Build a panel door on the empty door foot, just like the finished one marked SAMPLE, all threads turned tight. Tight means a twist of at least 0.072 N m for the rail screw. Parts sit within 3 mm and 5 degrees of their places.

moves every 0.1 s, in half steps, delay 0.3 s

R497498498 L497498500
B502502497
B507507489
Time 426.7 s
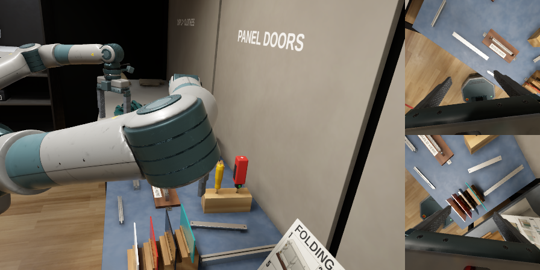C521 R490603417500600500586500449128e489534332 L415596525500600500586500449128e332540538

B514513477
B521520465
B528526454
R498498503 L497500500 B534532445
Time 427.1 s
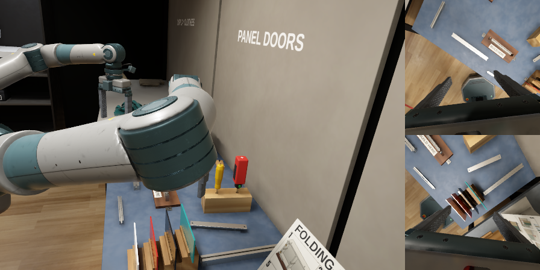C521 R490603416500600500585500447128e488534332 L417596525500600500585500447128e333540540

B540536437
B544539430
B547541424
B549542421
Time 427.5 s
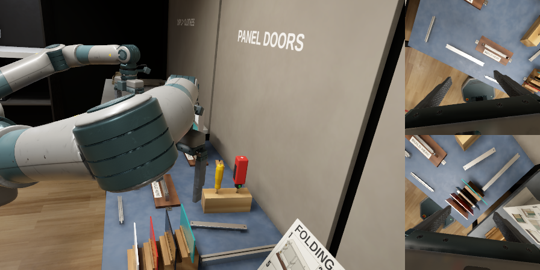C521 R488603412500600500576500435128e476533329 L432596530500600500576500435128e349540555

B550543420
B550543421
B548542423
B546540427
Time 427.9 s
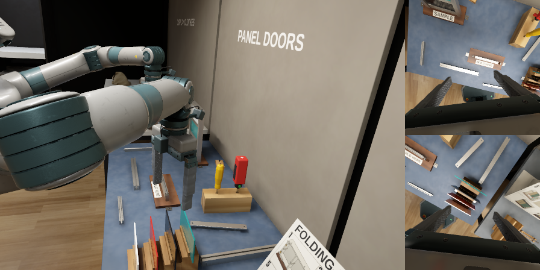C521 R484603405500600500560500420128e454534326 L456596533500600500560500420128e380540575

B542537432
B537534440
B531529449
B525523459
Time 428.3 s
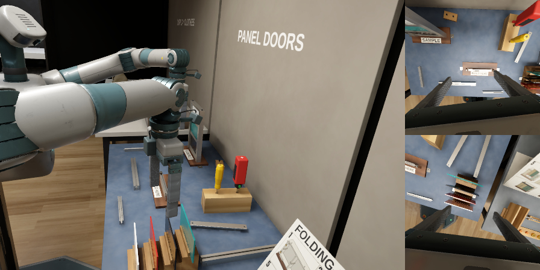C521 R479603399500600500538500408128e427534331 L483596530500600500538500408128e424540590

B518517469
B511511481
hold
hold
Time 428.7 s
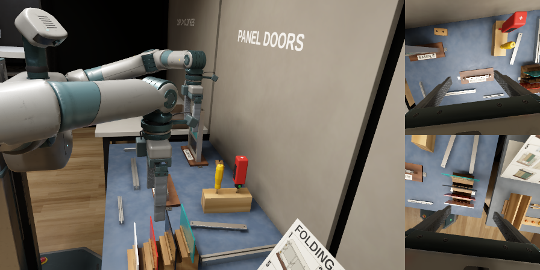C521 R475603397500600500527500404128e417534334 L495596526500600500527500404128e442540592

hold
hold
hold
hold
